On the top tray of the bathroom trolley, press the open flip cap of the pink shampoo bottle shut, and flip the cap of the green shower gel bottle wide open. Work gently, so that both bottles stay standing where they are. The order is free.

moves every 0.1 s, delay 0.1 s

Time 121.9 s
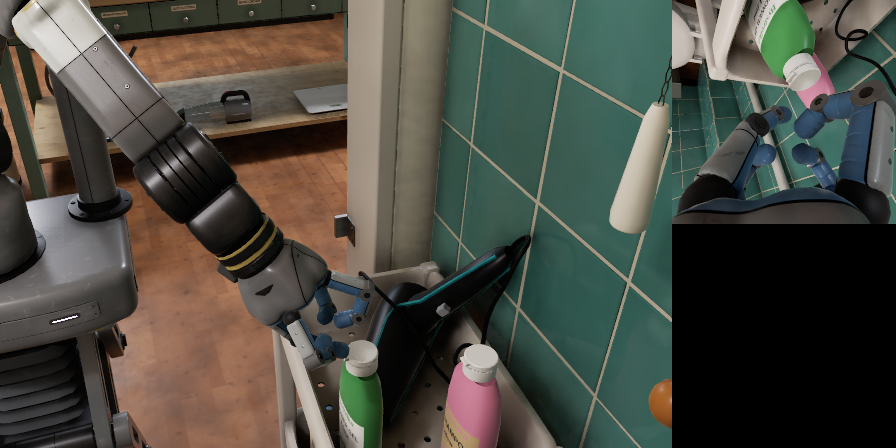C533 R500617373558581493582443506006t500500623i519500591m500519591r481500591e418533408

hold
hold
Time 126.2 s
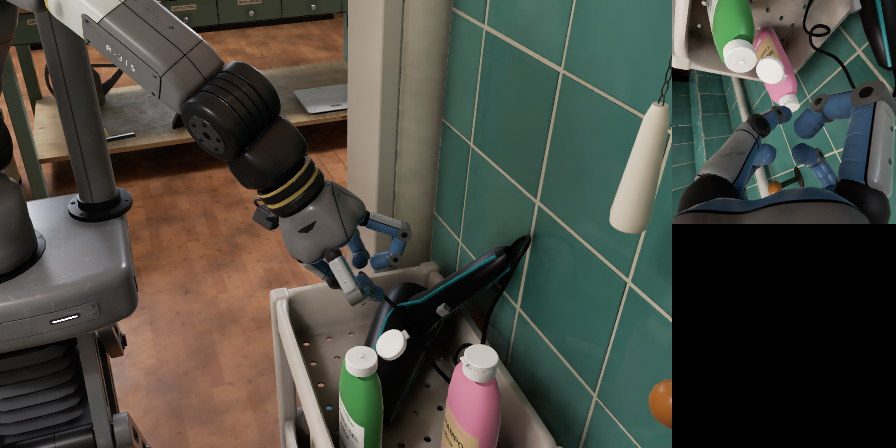C533 R508605384557582493582443507006t500500623i519500591m500519591r481500591e420532414

R480468503
R486478502
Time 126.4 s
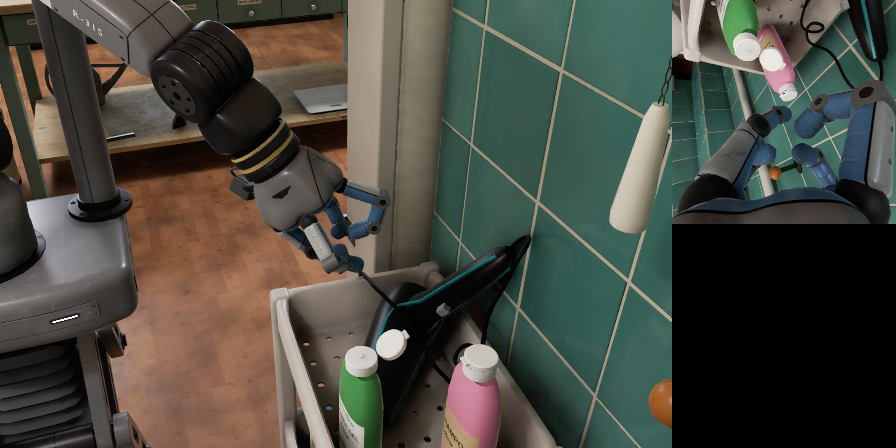C533 R503597385557582493582443507006t500500623i519500591m500519591r481500591e413528416

R492488501
hold
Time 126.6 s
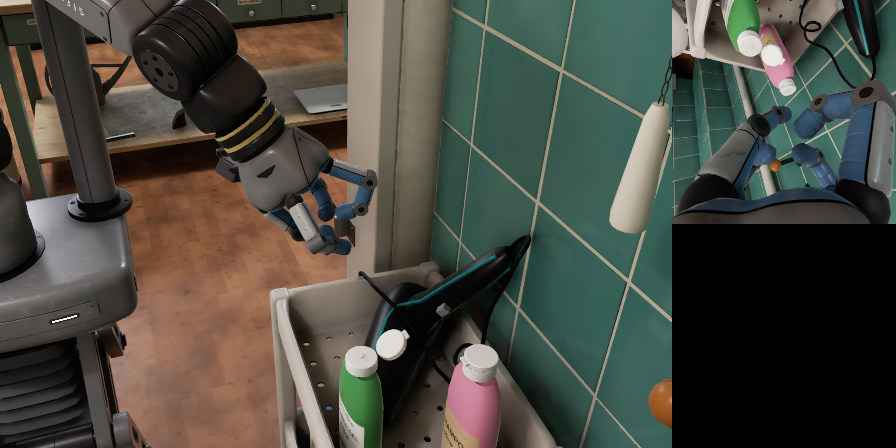C533 R500593385557582493582443507006t500500623i519500591m500519591r481500591e409526417

hold
hold
hold
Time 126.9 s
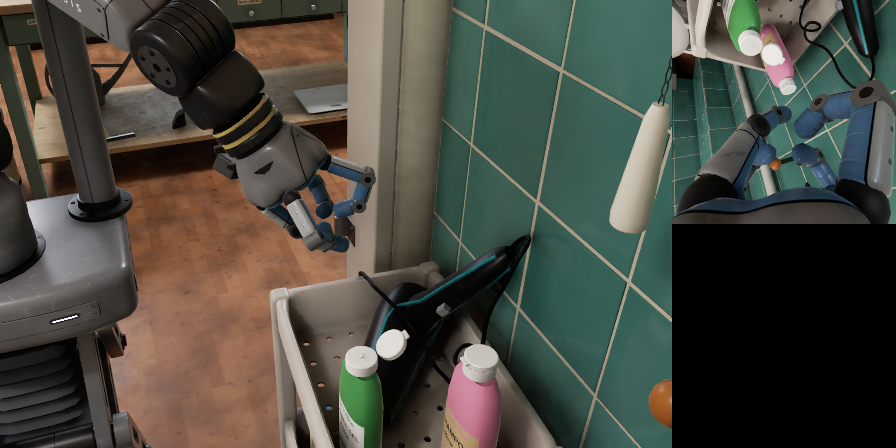C533 R500593385557582493582443507006t500500623i519500591m500519591r481500591e409526418

hold
Rt500496501i501500503m500501503r499500503
Rt500478506i508500518m500508517r492500518
Rt500456507i528500531m500528531r472500531
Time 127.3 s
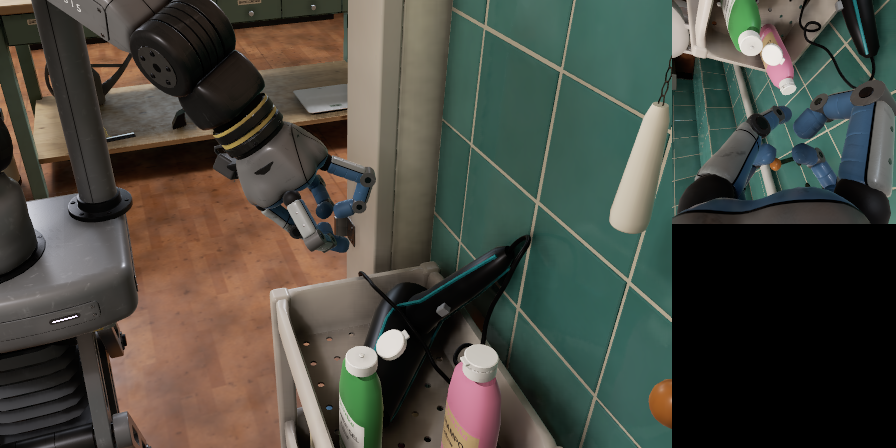C533 R500593385557582493582443507007t500500624i519500591m500520592r481500591e409526418

Rt500442502i542500529m500542529r458500529
Rt500450495i545500515m500545515r455500515
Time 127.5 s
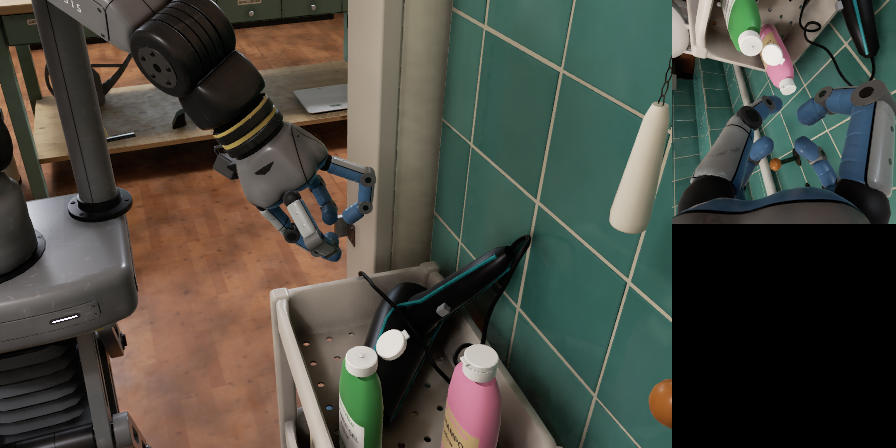C533 R500593385557582493582443507034t500480629i527500608m500527608r473500608e409526418

Rt500468493
Rt500484494i515500498m500515498r485500498
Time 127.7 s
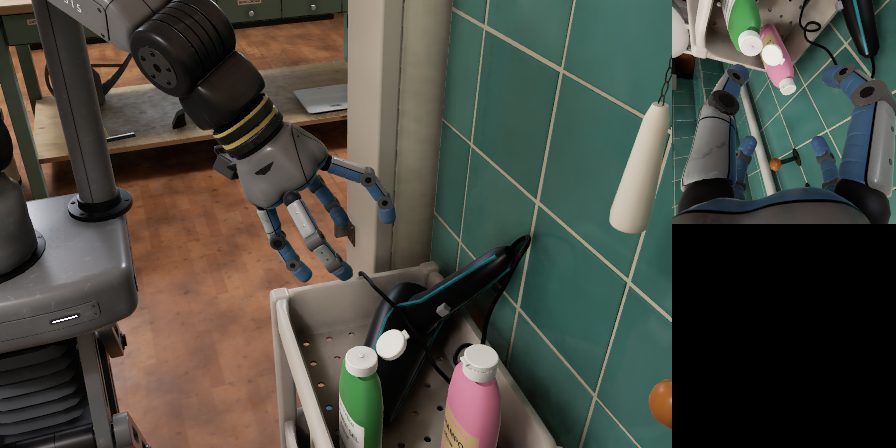C533 R500593385557582493582443507102t500443629i558500625m500558625r442500625e409526418

hold
hold
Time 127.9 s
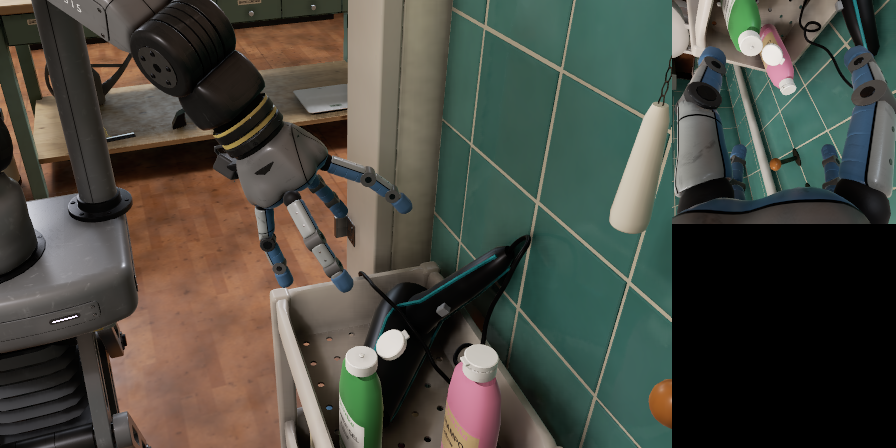C533 R500593385557582493582443507126t500430625i571500624m500571624r429500624e409526418

Ri501500500r499500500
hold
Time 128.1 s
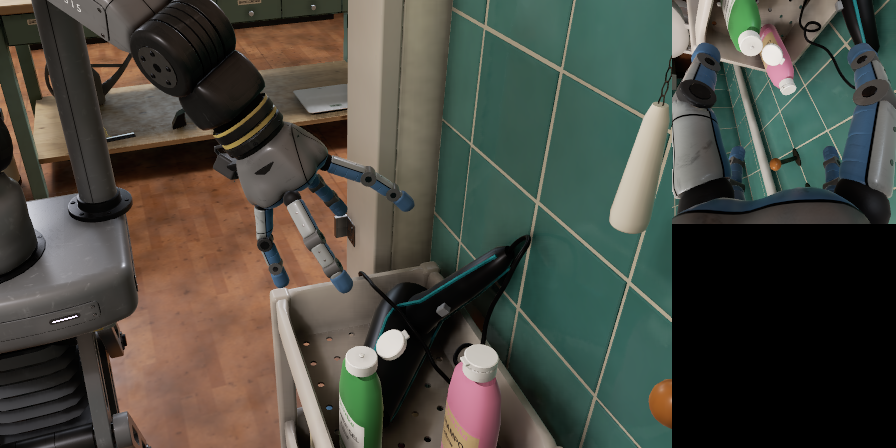C533 R500593385557582493582443507126t500428623i572500623m500572623r428500623e409526418

hold
hold
